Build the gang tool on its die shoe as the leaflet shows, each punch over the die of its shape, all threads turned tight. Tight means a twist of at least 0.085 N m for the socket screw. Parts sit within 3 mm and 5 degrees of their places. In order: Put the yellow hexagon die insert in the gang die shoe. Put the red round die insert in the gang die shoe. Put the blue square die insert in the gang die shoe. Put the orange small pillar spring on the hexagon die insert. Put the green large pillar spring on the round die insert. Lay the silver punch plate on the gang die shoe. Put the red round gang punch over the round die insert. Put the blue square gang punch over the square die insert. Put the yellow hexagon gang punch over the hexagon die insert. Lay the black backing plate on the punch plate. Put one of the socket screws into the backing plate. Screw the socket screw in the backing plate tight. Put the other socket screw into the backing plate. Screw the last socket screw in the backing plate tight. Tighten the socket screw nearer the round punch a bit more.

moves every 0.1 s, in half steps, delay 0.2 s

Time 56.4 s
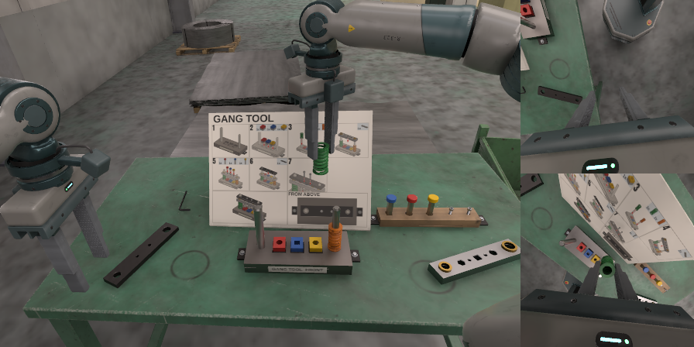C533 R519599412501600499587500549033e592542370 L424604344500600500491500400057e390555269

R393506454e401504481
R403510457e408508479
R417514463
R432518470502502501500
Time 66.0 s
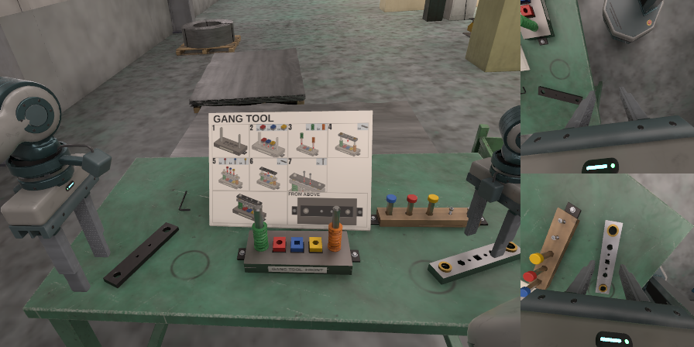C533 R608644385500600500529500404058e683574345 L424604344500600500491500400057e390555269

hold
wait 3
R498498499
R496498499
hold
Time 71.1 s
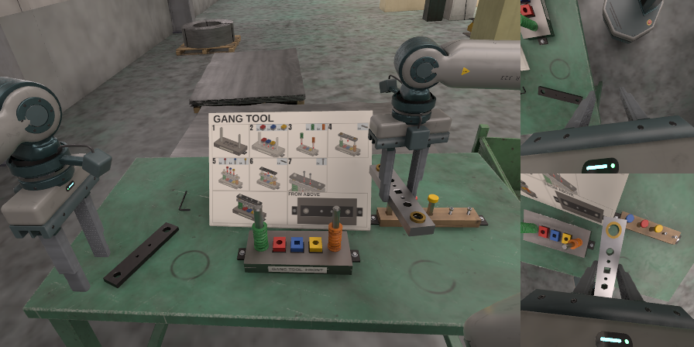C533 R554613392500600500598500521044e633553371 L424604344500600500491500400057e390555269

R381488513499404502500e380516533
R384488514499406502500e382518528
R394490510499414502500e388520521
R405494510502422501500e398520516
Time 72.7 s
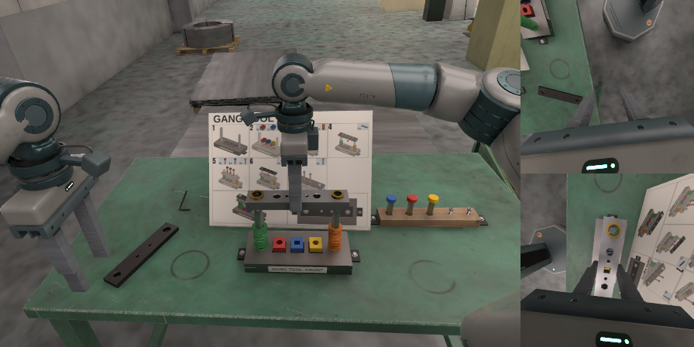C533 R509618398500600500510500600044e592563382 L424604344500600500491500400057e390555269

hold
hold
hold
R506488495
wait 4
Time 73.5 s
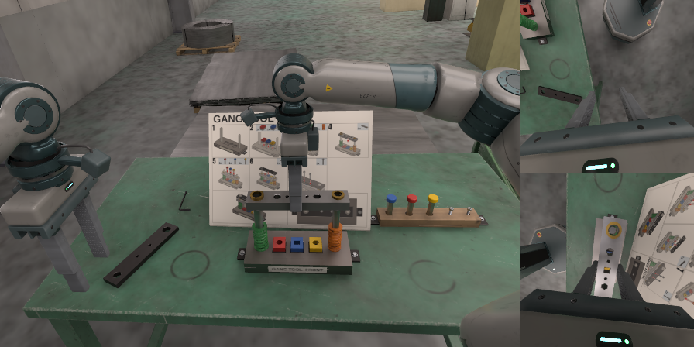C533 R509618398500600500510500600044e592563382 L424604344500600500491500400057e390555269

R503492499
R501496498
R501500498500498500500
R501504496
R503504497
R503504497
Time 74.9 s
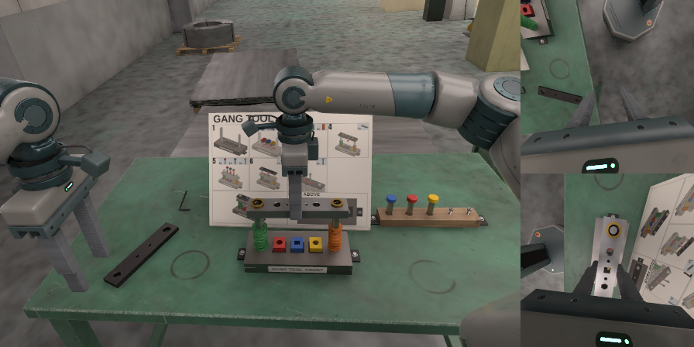C533 R509624398500600500509500600044e592566383 L424604344500600500491500400057e390555268

R503504497
R505504497
R505504497
R505504497
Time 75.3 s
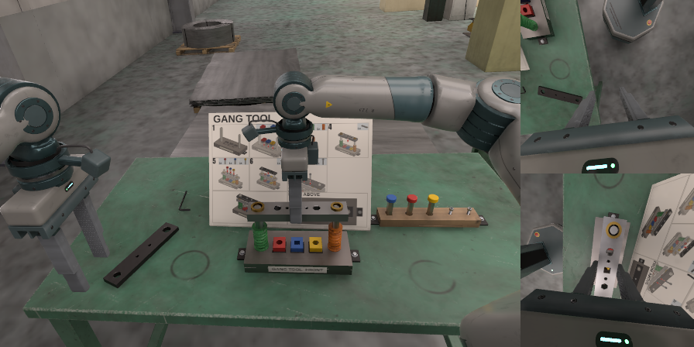C533 R509626398500600500509500600044e593567383 L424604344500600500491500400057e390555269

R505504497
R505504497
R505504497
R505504497
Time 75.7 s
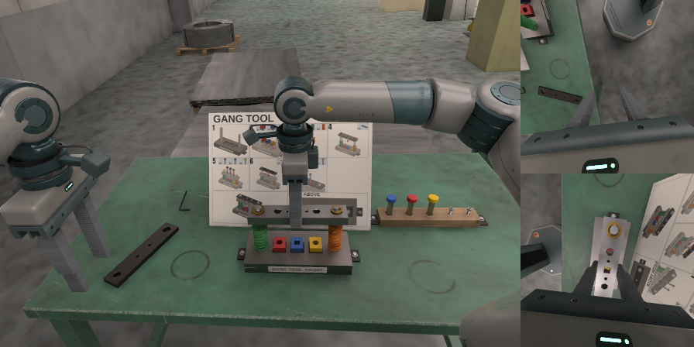C533 R509629398500600500509500600044e593569384 L424604344500600500491500400057e390555269

R505504497
R505504497e496504501
R505504497e496504501
R505504497e496504501
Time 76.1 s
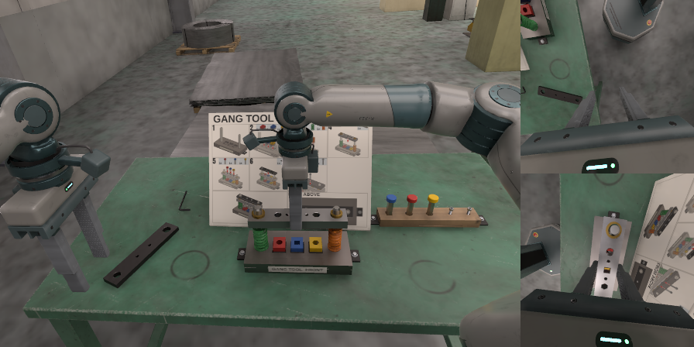C533 R509631398500600500509500600044e593570384 L424604344500600500491500400057e390555269

R505502497e496504501
R505500497e496504501
R505498497e496504501
Re494502500
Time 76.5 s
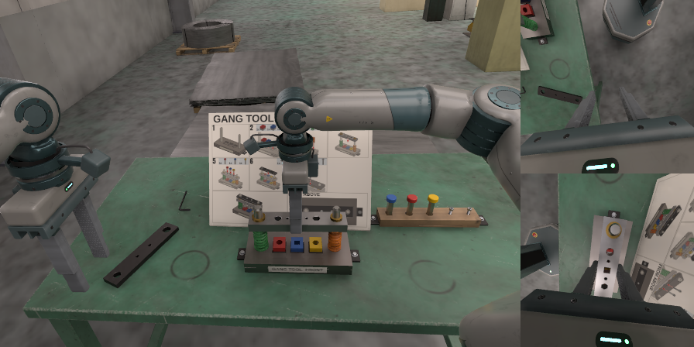C533 R509633398500600500509500600044e593571385 L424604344500600500491500400057e390555269

hold
hold
R503490499500500500500
hold
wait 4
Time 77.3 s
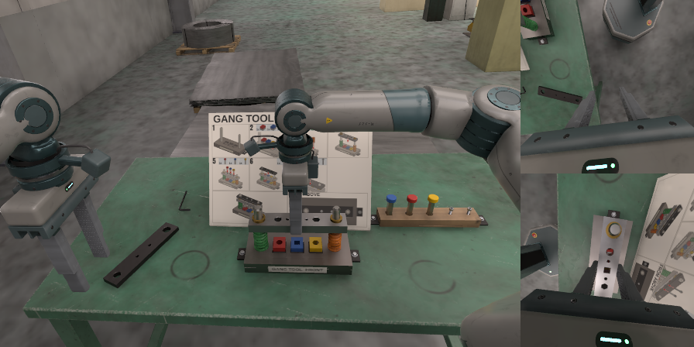C533 R509634398500600500509500600044e593571385 L424604344500600500491500400057e390555269

hold
hold
R503498497500500500513
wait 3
R503498499
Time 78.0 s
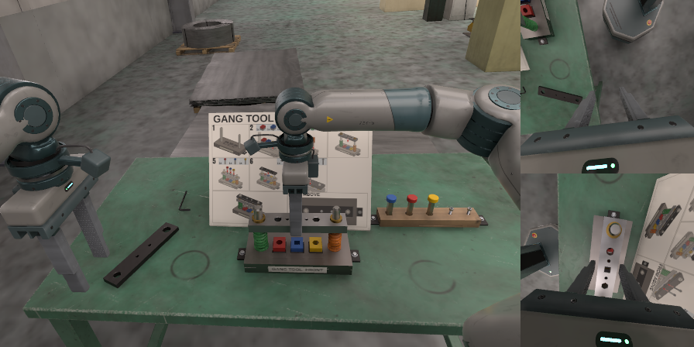C533 R509633398500600500509500600057e593571385 L424604344500600500491500400057e390555269

R503482499
R505462497
R507434498
R512410502
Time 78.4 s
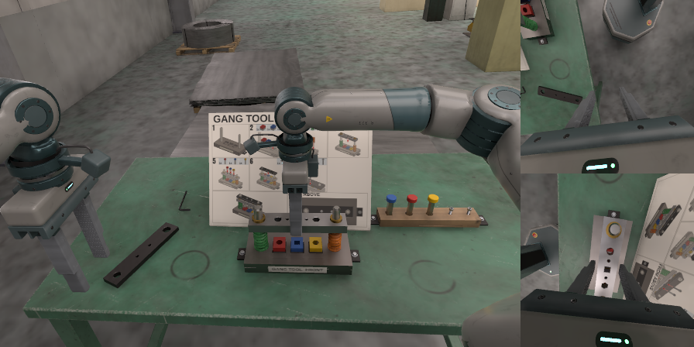C533 R509631398500600500509500600057e593570384 L424604344500600500491500400057e390555269

R525392508
R544388514500500500497
R572404523
R599432531
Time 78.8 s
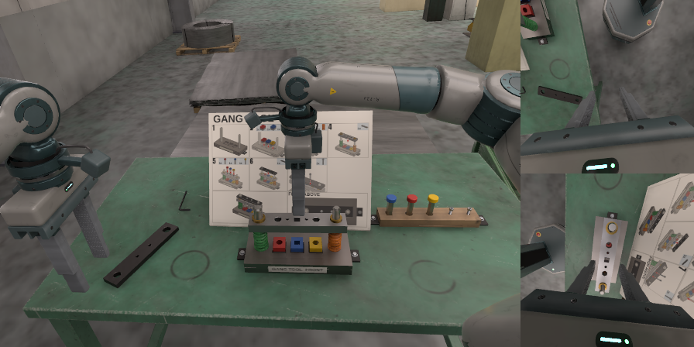C533 R512615399500600500509500600054e595562381 L424604344500600500491500400057e390555269

R616468539
R623500541e599512500
R623524541
R623538541501500498496
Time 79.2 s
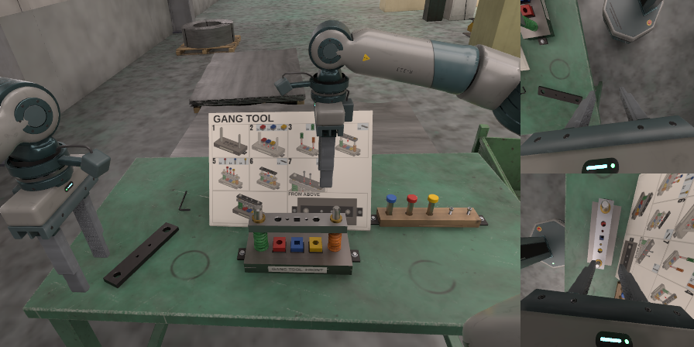C533 R530607405499600500509500600054e609560380 L424604344500600500491500400057e390555269

R621544541
R621546541
R620546540
R618548537
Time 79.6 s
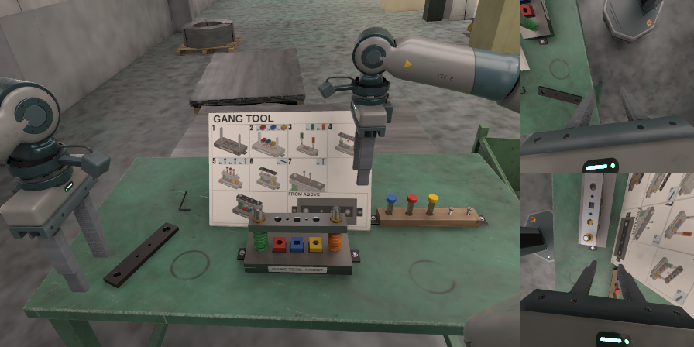C533 R551614412500600500509500600050e627566380 L424604344500600500491500400057e390555269

R611546535e579536483
R603544533500500500497e571532482
R589540530
R578536525
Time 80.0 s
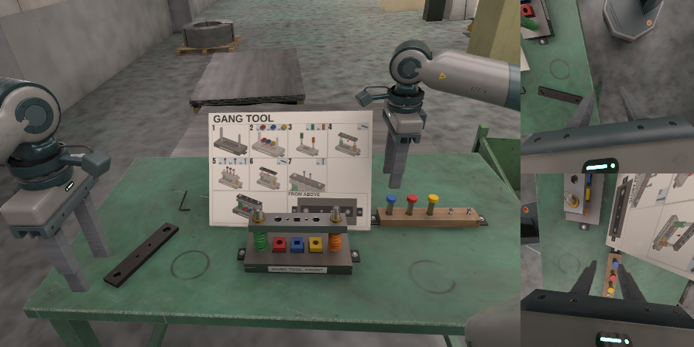C533 R570622419500600500509500600047e642573377 L424604344500600500491500400057e390555269

R563534520
R548530515
R531528508
R518524504
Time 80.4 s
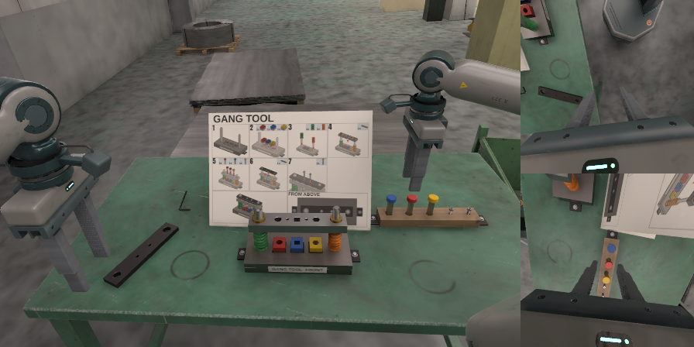C533 R582629423500600500509500600047e650578374 L424604344500600500491500400057e390555269

R508518501
R503512499
R501506498
hold
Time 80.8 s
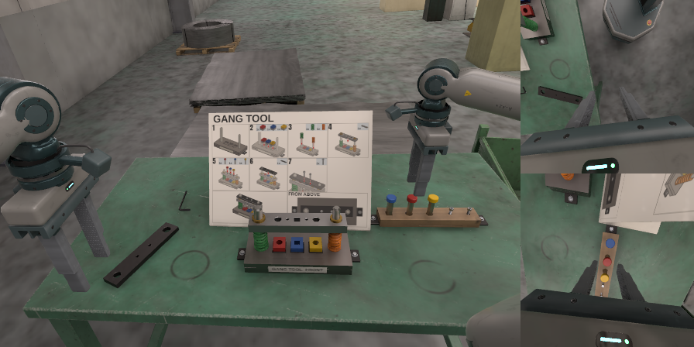C533 R584633423500600500509500600047e652580374 L424604344500600500491500400057e390555269

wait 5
R498498499
hold
hold
hold
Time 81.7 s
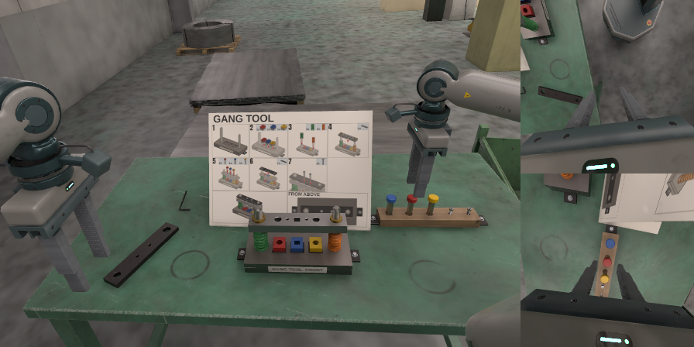C533 R584633423500600500509500600047e652580374 L424604344500600500491500400057e390555269

R501502498
R501512498
R501524498
R503532499
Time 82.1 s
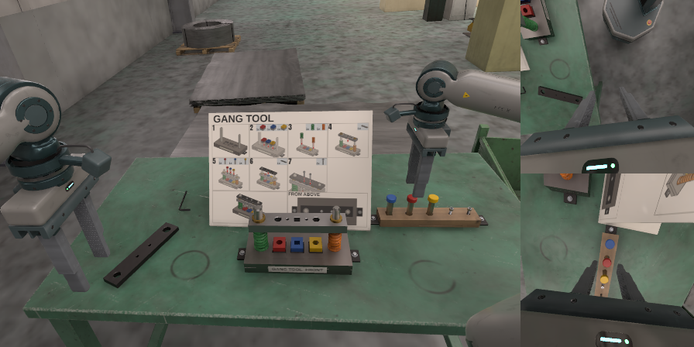C533 R583634424500600500509500600047e652580374 L424604344500600500491500400057e390555269

R503534499
R503530499
R501522498
hold
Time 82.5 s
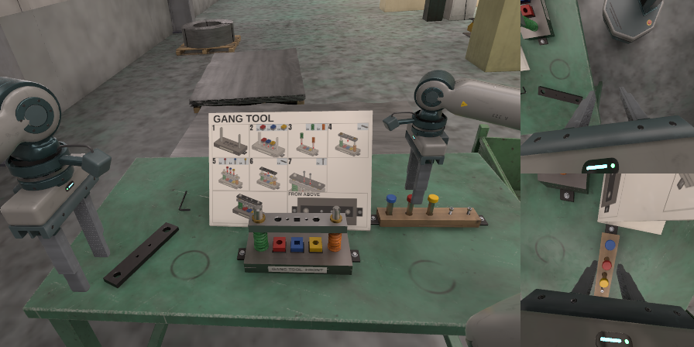C533 R584640424500600500509500600047e652583374 L424604344500600500491500400057e390555269

hold
hold
R501498498500500500460
R501498498500500500460
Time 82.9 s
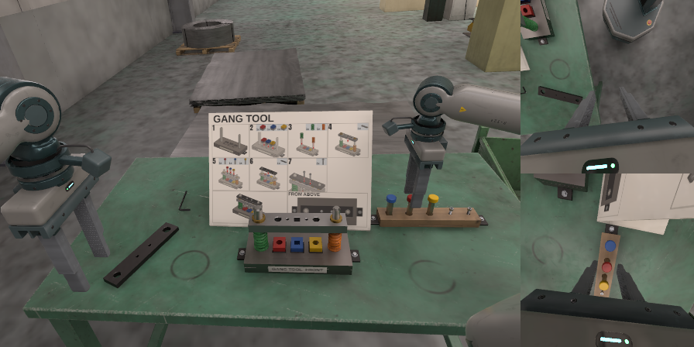C533 R583641424500600500509500600047e652584374 L424604344500600500491500400057e390555269

R501498498500500500471
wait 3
R501482496
R501462496
R499430497e485466500
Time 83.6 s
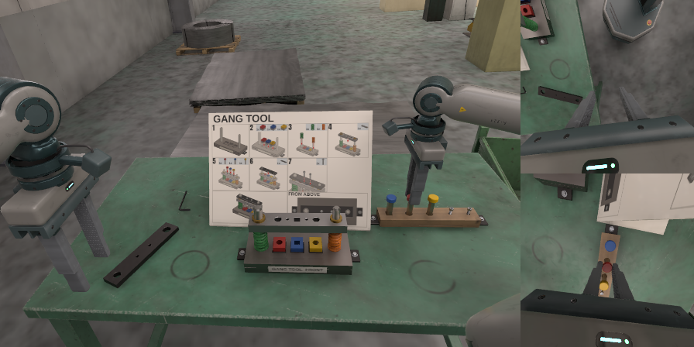C533 R583641424500600500509500600023e652584374 L424604344500600500491500400057e390555269

R493408496e480452498
R482388492
R466380487
R443384480e440428504
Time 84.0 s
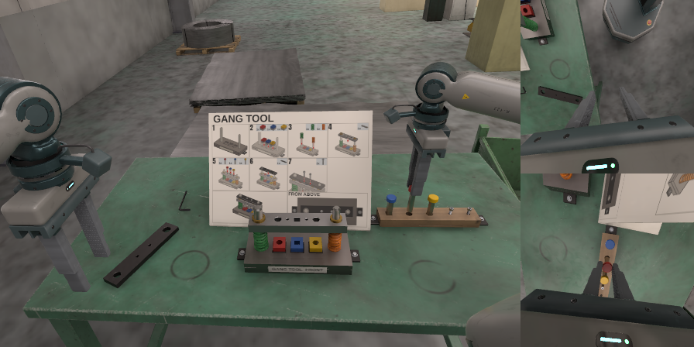C533 R583629423500600500509500600023e650577374 L424604344500600500491500400057e390555269

R422398475e428420502
R403420469e416428507
R390442463e410446511
R380464460e407464517
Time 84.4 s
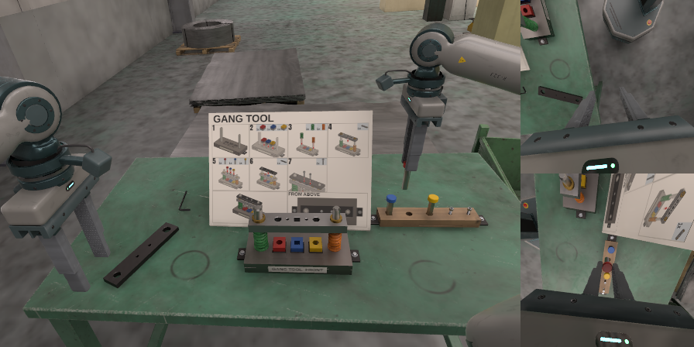C533 R573611420500600500509500600023e639564374 L424604344500600500491500400057e390555269

R374480460e402474517
R372492460e400482517
R372498460e397486514
R373500458e394488510
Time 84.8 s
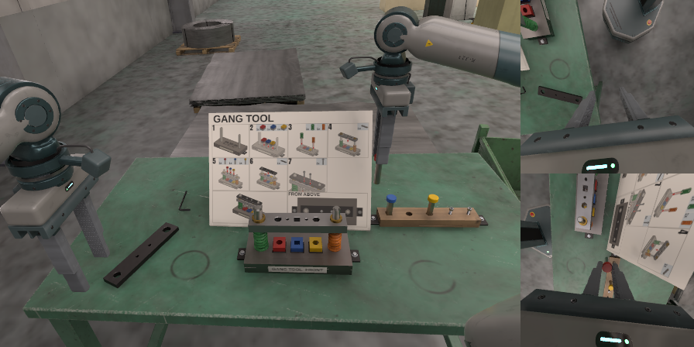C533 R552605414500600500509500600023e623558377 L424604344500600500491500400057e390555269

R375500458e393490506
R377502459e390492503
R380504460e391494499
R390504463
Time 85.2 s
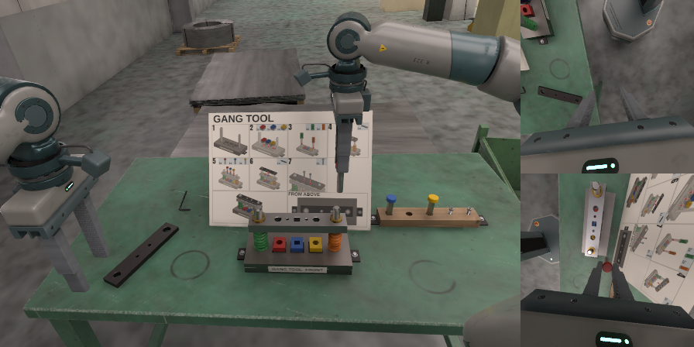C533 R529605408500600500509500600023e605555378 L424604344500600500491500400057e390555269

R400504466
R413506470
R426510475
R445512482
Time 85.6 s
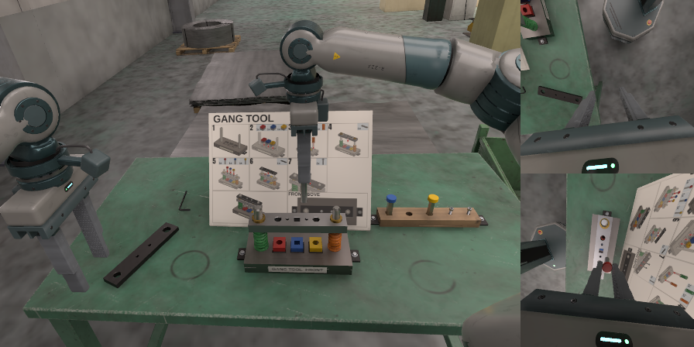C533 R510606402501600500509500600023e588555378 L424604344500600500491500400057e390555269

R460516487
R478518491
R492518493
R499514496
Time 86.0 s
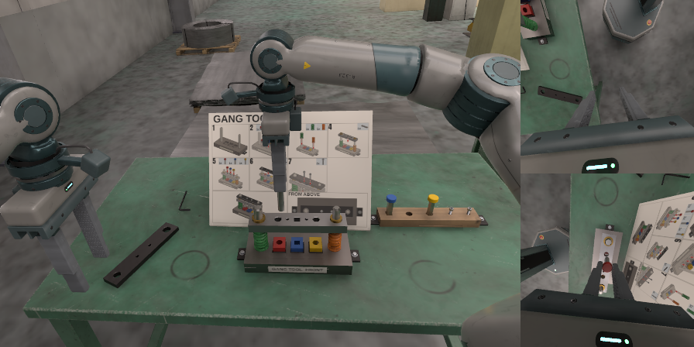C533 R500609399500600500509500600023e580556377 L424604344500600500491500400057e390555269

R503510499
hold
hold
hold
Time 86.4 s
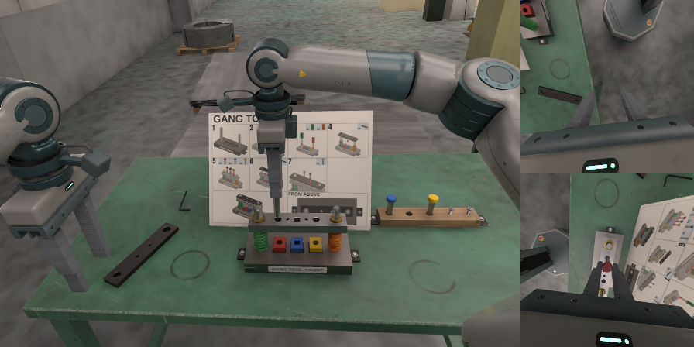C533 R499612399500600500509500600023e581557378 L424604344500600500491500400057e390555269

hold
hold
hold
R505498497
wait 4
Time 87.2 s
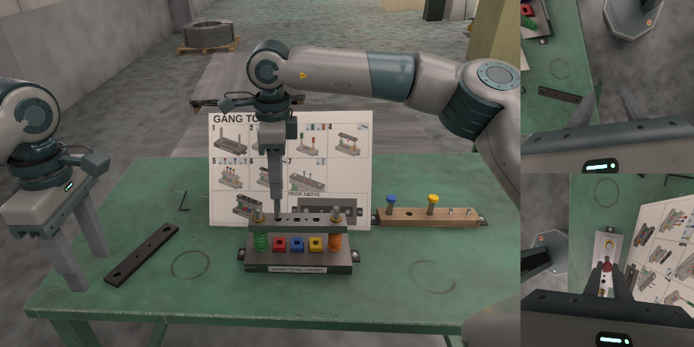C533 R499612399500600500509500600023e581557378 L424604344500600500491500400057e390555269

R503502499
R503506499
R503510499
R503510499
R503512499
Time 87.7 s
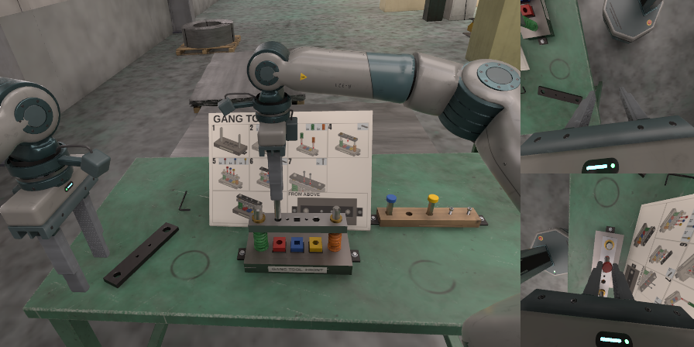C533 R499613399500600500509500600023e581558378 L424604344500600500491500400057e390555269

R503512499
R503512499
R503510499
R503510497
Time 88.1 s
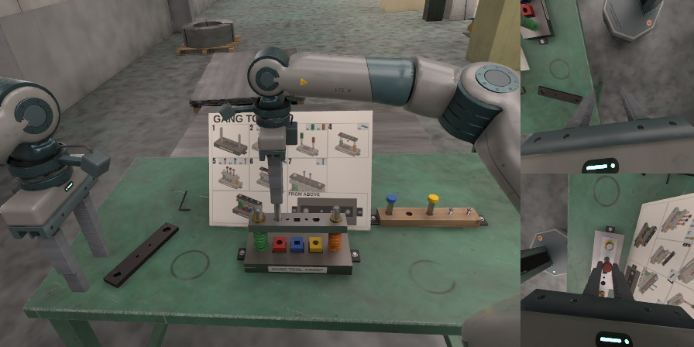C533 R499615399500600500509500600023e581559379 L424604344500600500491500400057e390555269

R503510497
R505510497
R504510499
R503512499
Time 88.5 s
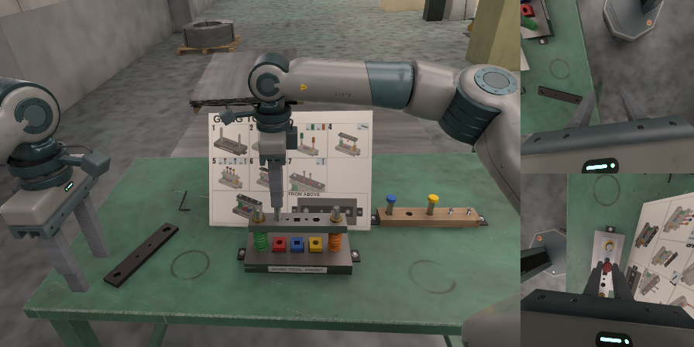C533 R499618399500600500509500600023e582560379 L424604344500600500491500400057e390555269

R503512499
R503512499
R503510499
R503510499
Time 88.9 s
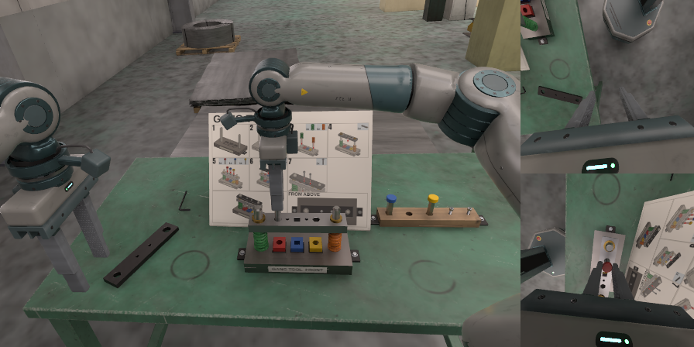C533 R499620399500600500509500600023e582562380 L424604344500600500491500400057e390555269

R503512499
R503512499
R503512499
R503510499
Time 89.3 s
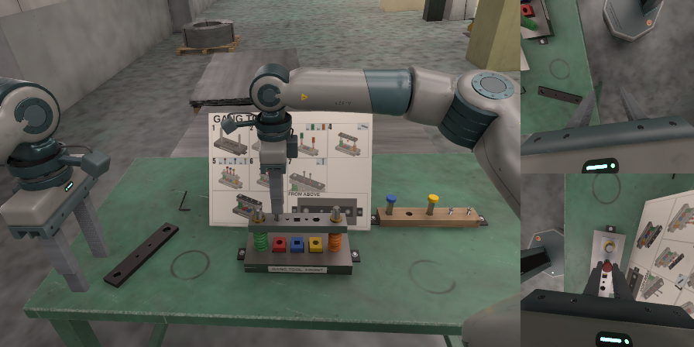C533 R499623399500600500509500600023e582563380 L424604344500600500491500400057e390555269

R503510499
R503510499
R504512499
R504512499
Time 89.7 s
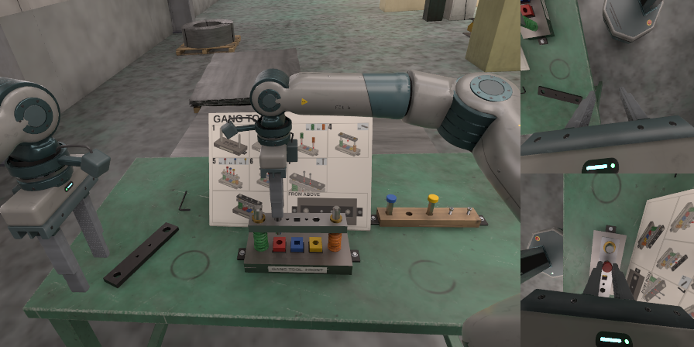C533 R499625399500600500509500600023e582564381 L424604344500600500491500400057e390555269

R503512499
R503512499
R503512499
R503510499
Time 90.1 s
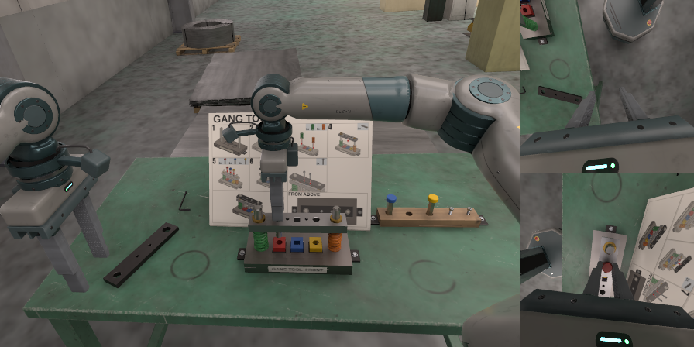C533 R499627399500600500509500600023e583565381 L424604344500600500491500400057e390555269

R503506499
R504504499
hold
hold
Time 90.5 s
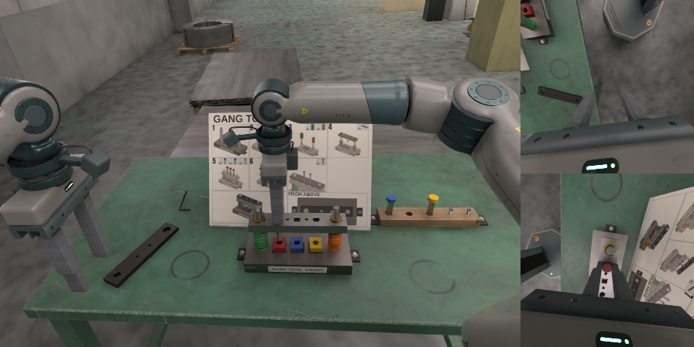C533 R499629399500600500509500600023e583566382 L424604344500600500491500400057e390555269

R503500499500500500513
hold
hold
hold
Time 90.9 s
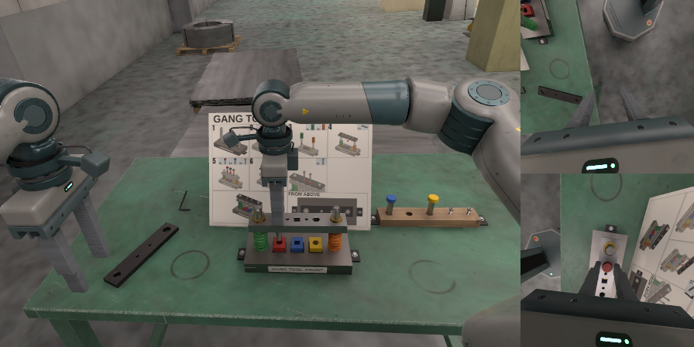C533 R499629399500600500509500600036e583566382 L424604344500600500491500400057e390555269

R503494497
R504478499
R506458500
R514430502e500464485
R525410506
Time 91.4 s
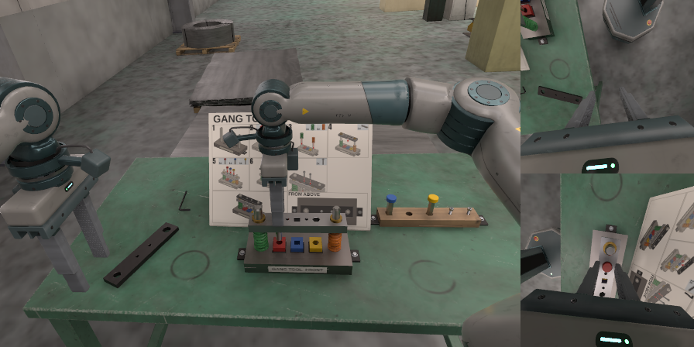C533 R499628399500600500509500600036e583565381 L424604344500600500491500400057e390555269

R551398516
R576400524500500500503
R600416534
R616436539
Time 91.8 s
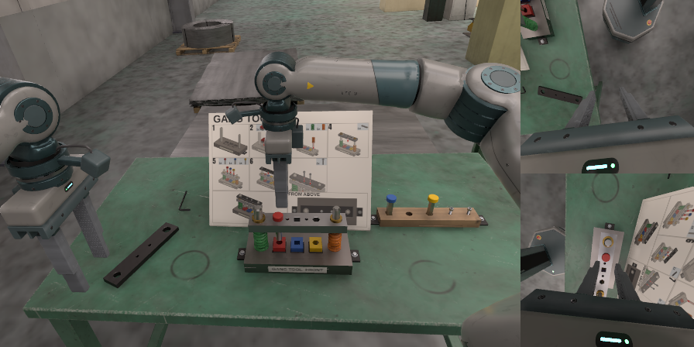C533 R504613401500600500509500600036e588557379 L424604344500600500491500400057e390555269

R625458544
R628472545500500500503
R632484546e597504497
R632490546
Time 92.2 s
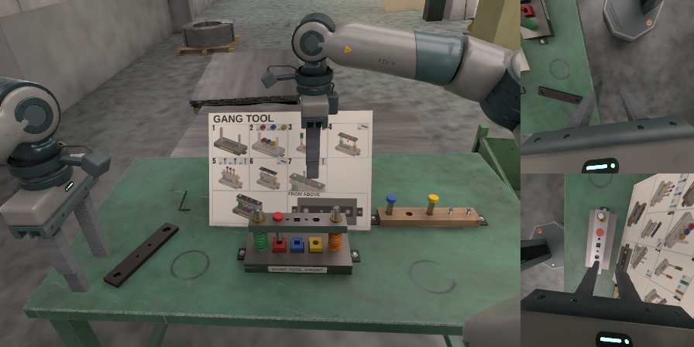C533 R524602408500600500509500600042e604555378 L424604344500600500491500400057e390555269

R635500545
R633510544501500498503
R627532544
R617552541
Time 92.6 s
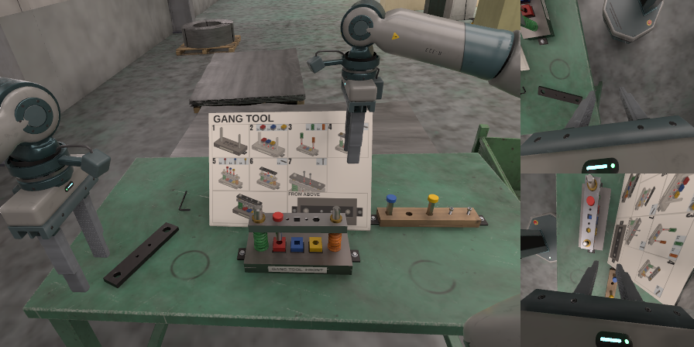C533 R546601416499600500509500600045e622557377 L424604344500600500491500400057e390555269

R599574533
R576586524
R551592516e545548504
R533588508e532542504
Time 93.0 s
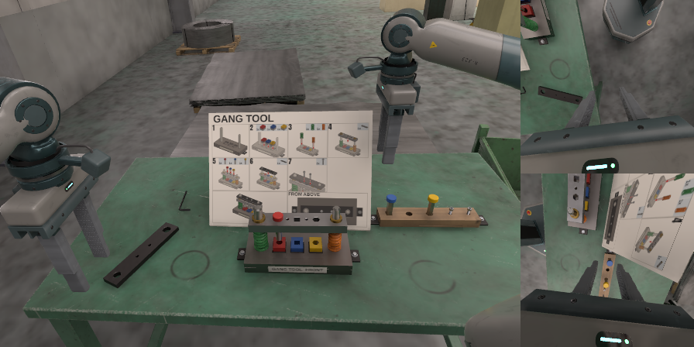C533 R566611423500600500509500600045e636566377 L424604344500600500491500400057e390555269

R518576504500502500500
R508564501
R504550499
R503538499
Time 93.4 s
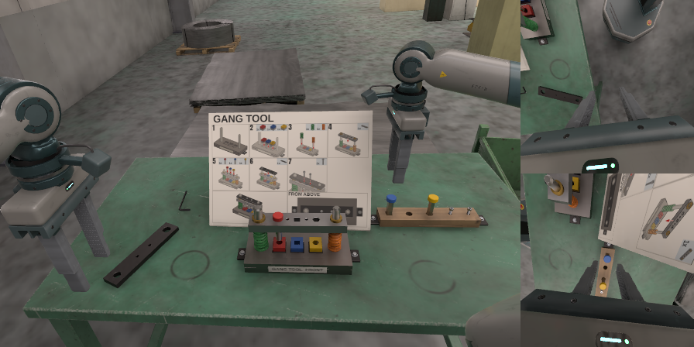C533 R571626425500600500509500600045e641572377 L424604344500600500491500400057e390555269

R503526499
R501514498
R501506498
hold
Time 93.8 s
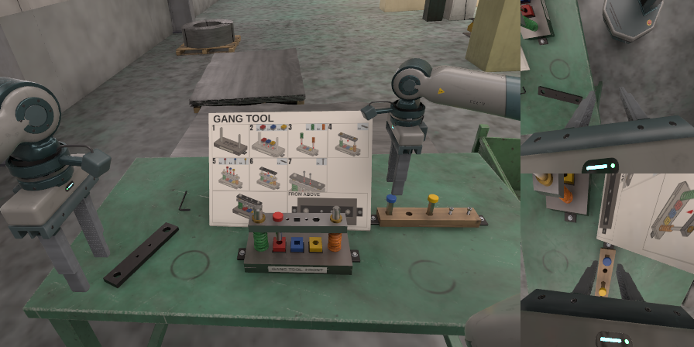C533 R571632425500600500510500600045e642575377 L424604344500600500491500400057e390555269

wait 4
R501500498
hold
hold
R501498498
hold
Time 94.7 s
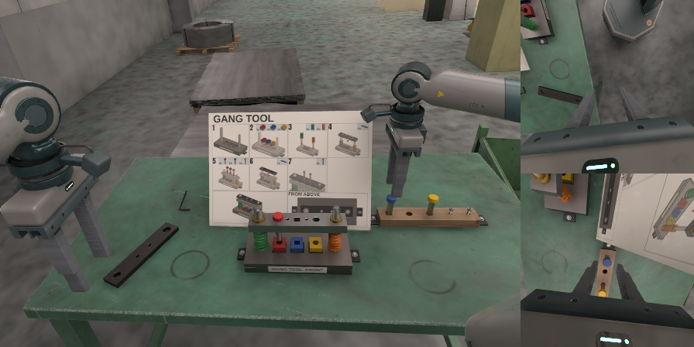C533 R571633425500600500510500600045e642575377 L424604344500600500491500400057e390555269

hold
R501510498
R501524498
R501534498
R503536499
R501528498
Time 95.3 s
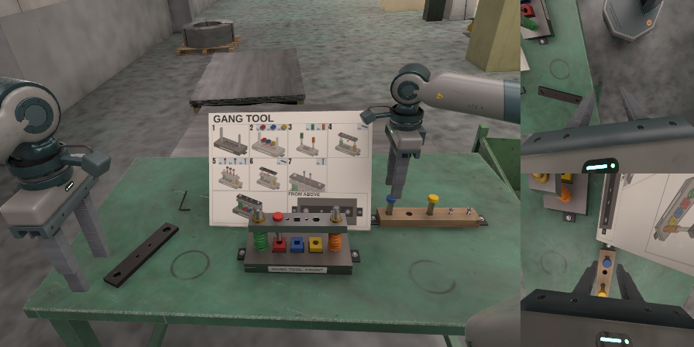C533 R571636425500600500510500600045e642577378 L424604344500600500491500400057e390555269

R501520498
R501510498
hold
hold
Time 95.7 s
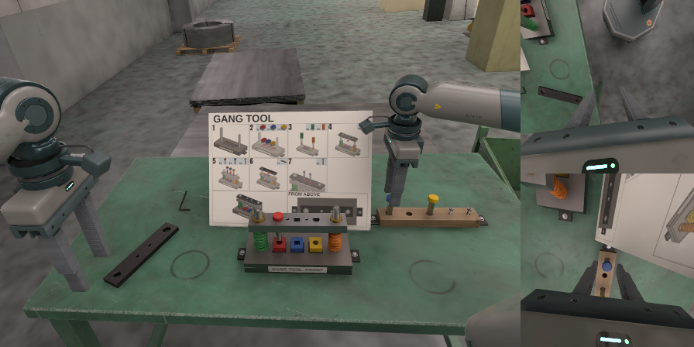C533 R571641425500600500510500600045e642579378 L424604344500600500491500400057e390555269

R503498499500500500460
R503498499500500500460
R501498498500500500473
hold
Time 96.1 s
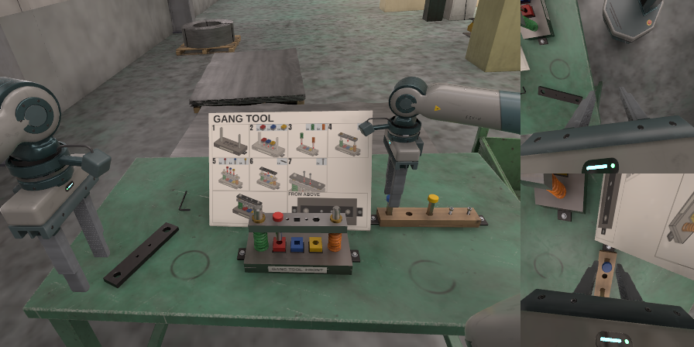C533 R571641425500600500510500600023e642579378 L424604344500600500491500400057e390555269

hold
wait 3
R503480499
R501460498
R499428496
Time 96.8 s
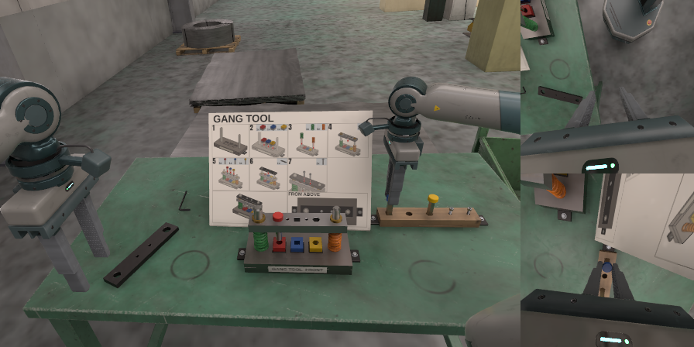C533 R571641425500600500510500600023e642579378 L424604344500600500491500400057e390555269

R492404493e479452493
R481384488e466438494
R464376482
R444382472
